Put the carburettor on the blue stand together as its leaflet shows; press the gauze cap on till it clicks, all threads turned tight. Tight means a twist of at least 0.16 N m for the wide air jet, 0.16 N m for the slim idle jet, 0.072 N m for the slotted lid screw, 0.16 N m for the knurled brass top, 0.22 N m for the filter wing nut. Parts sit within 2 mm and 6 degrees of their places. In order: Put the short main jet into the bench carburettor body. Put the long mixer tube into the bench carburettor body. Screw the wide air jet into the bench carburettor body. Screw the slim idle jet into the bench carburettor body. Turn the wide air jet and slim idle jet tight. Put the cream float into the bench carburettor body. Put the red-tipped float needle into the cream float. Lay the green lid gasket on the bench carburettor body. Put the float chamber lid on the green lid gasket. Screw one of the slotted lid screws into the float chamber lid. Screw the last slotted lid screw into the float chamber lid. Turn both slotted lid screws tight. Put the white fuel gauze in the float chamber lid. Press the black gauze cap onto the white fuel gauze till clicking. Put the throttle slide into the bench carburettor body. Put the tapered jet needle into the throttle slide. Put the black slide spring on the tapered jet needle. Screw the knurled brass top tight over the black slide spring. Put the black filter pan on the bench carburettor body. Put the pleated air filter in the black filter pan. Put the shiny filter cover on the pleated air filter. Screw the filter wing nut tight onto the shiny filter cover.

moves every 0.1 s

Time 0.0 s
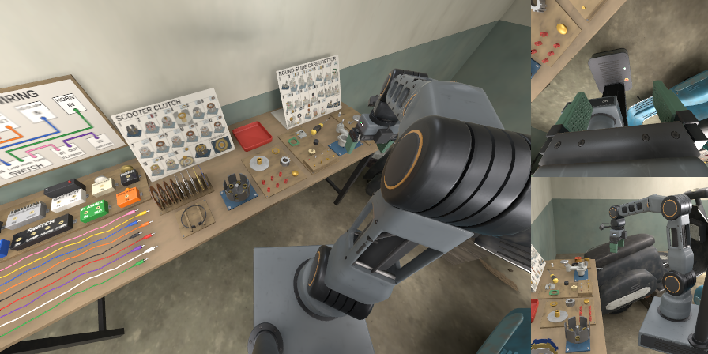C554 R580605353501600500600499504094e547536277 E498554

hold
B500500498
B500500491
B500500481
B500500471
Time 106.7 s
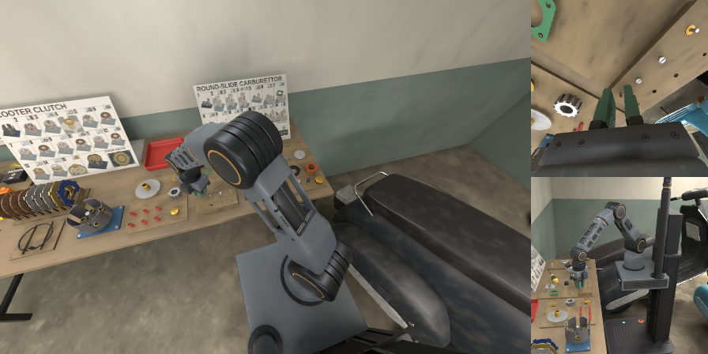C554 R438653342500600501591500459017e492552301 E483554

R501513500
R500511501
R500507500
R500503500
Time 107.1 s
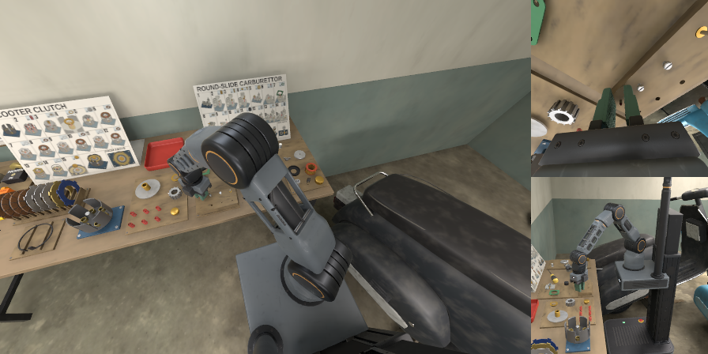C554 R438657342500600501591500459017e491554303 E483554

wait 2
R500499500500500500483
hold
R500500500
hold
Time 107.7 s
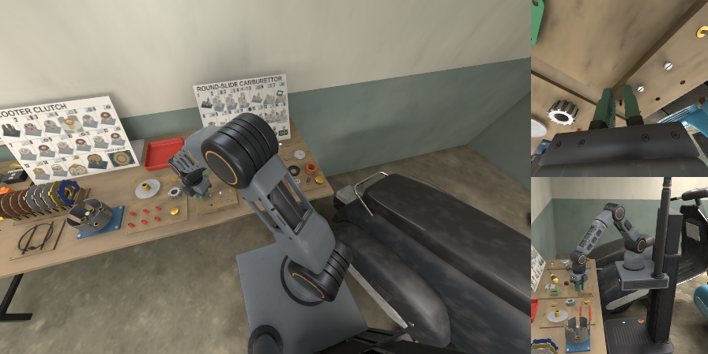C554 R438657343500600501591500459012e491554303 E483554

hold
hold
hold
hold
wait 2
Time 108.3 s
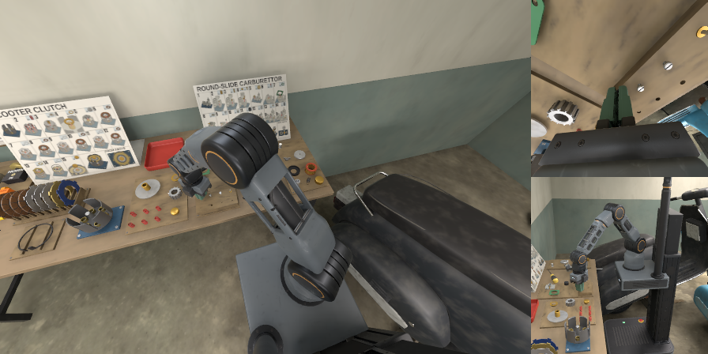C554 R438657342500600501591500459003e491554303 E483554

R500495500
R500489500
R502486501
R507485502
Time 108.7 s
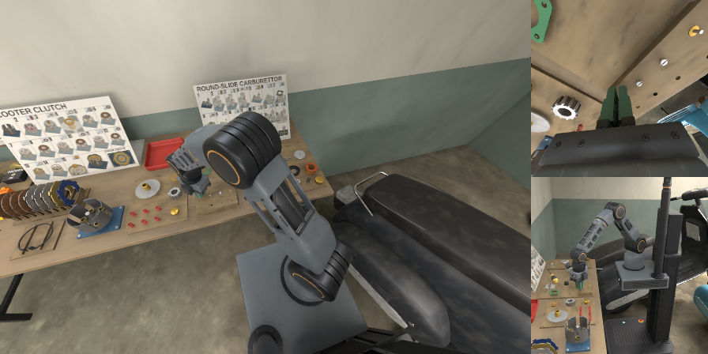C554 R438654343500600501591500459003e492553302 E483554

R522482507500501500500
R538480511500502500500
R550481514500503500500
R556484516500503500500
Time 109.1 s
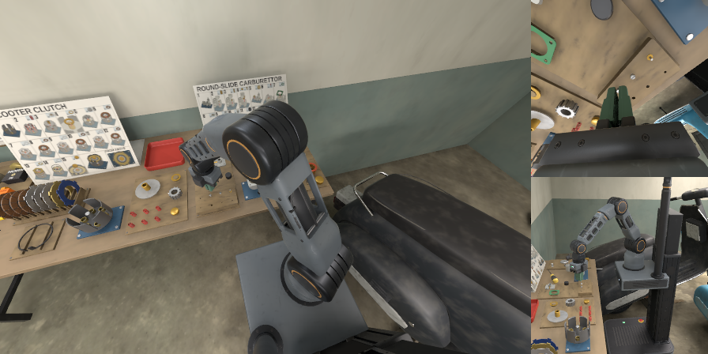C554 R453646347500600501590501457003e503546300 E483554

R559486517500503499500
R559487517500503499500
R558490516500503499500
R555495515
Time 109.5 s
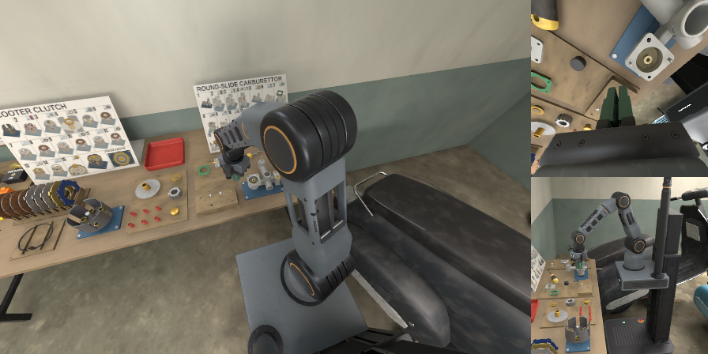C554 R477640354500600501588501453003e516541297 E483554

R543503512500502499500
R528510508
R514511505
R505508502500500500500
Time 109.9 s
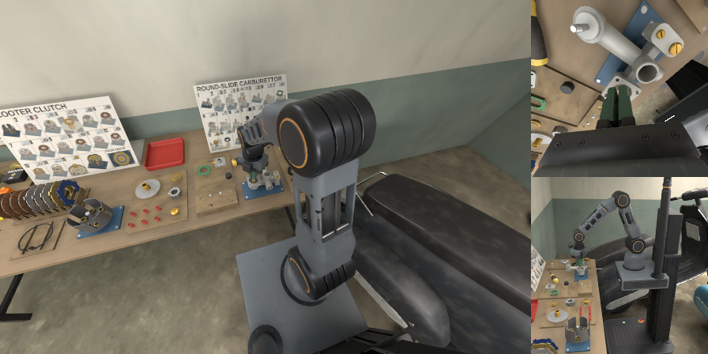C554 R491643357500600500587500451003e519540298 E483554

hold
hold
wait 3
R500501500
R500502500
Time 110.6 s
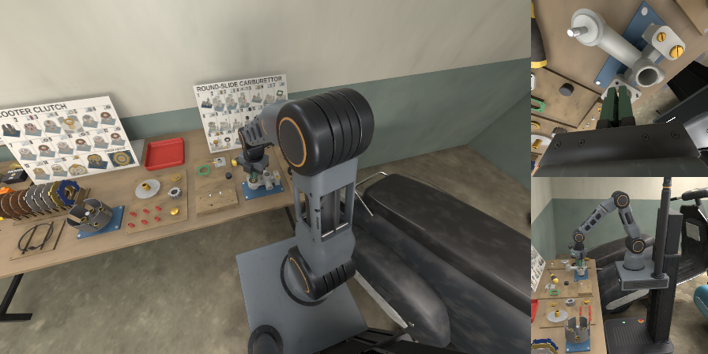C554 R491644358500600501587500451003e519540298 E483554

R500503500499500501500
R499504500
R500505500499500501500
R500504500
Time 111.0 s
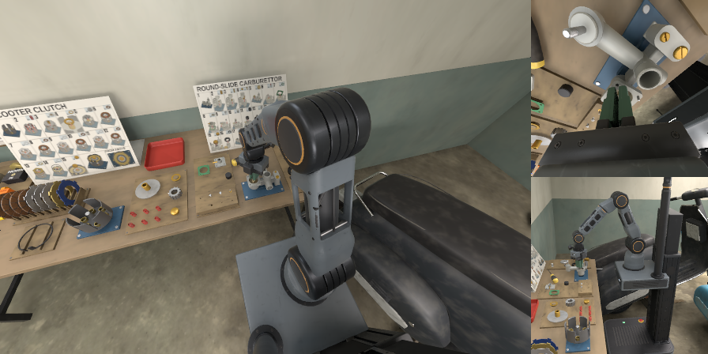C554 R491646357499600499587501451003e519541299 E483554

R500504500
R500503500
R500503500
R500503500
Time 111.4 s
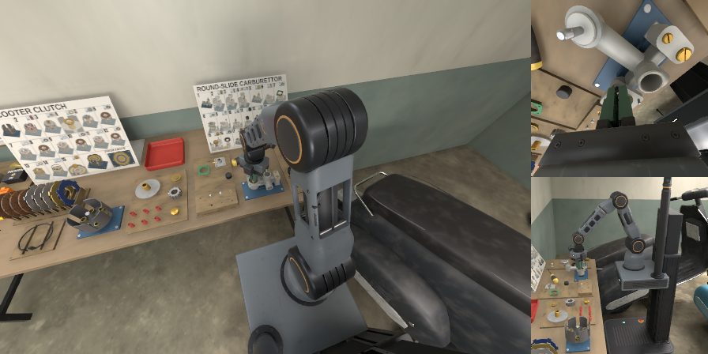C554 R491647358499600499587501451003e519541300 E483554

hold
hold
R500501499500500500510
hold
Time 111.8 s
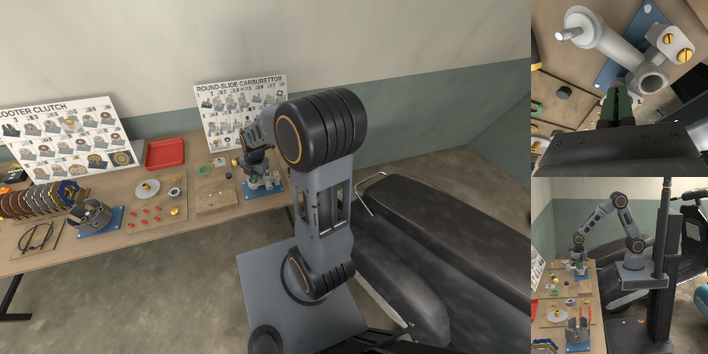C554 R491647357499600500587501451004e518541300 E483554

hold
hold
R501500500
R501496500
